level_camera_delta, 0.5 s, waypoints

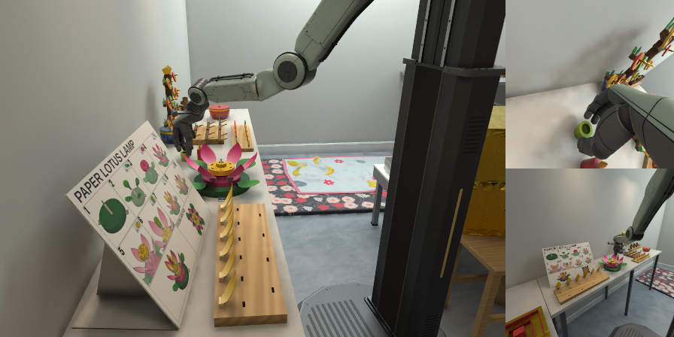R -255 471 1325, 0 100 0, -57 0 82, 40, tips 20 26 149, 31 85 150, 8 85 150, -13 49 80. Base. Camera 517, 0 38 92, 100 0 0

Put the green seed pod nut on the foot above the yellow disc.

R500515500500500500476t499503500i500489500m500491500r500500500 B500500500
